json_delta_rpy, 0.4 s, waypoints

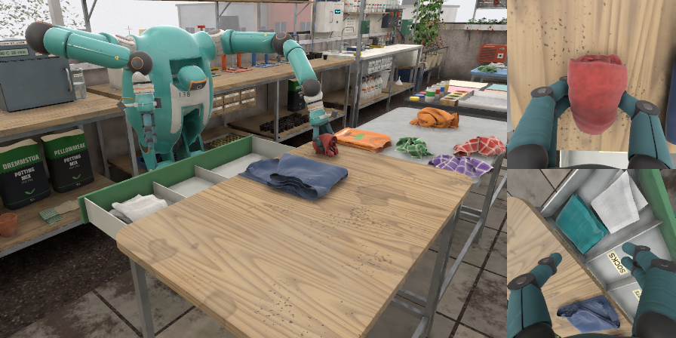R 417 -370 955, 15 -8 -98, -85 49 -17, 89, tips 0 -54 146, 12 52 147, -12 53 146. L 649 251 834, 34 2 -94, 7 -100 1, 24, tips 0 25 145, 12 -16 146, -12 -16 146. Base. Camera 1399 -901 1317, -65 65 -39, 71 70 -1

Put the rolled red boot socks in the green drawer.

{"right": {"position": {"x": -0.2, "y": -0.1, "z": 0.2}, "thumb": {"thumb_x": 0.0, "thumb_y": 0.5, "thumb_z": -0.1}, "index": {"index_x": 0.0, "index_y": -0.2, "index_z": -0.1}, "middle": {"middle_x": 0.0, "middle_y": 0.1, "middle_z": -0.1}}, "left": {"position": {"x": -27.0, "y": -23.8, "z": 47.9}, "thumb": {"thumb_x": 0.0, "thumb_y": -0.1, "thumb_z": 0.9}, "index": {"index_x": 0.0, "index_y": 1.6, "index_z": -0.3}, "middle": {"middle_x": 0.0, "middle_y": -1.0, "middle_z": 1.0}}, "base": {"forward": -0.1, "left": -0.3, "turn_left": 0.0}}
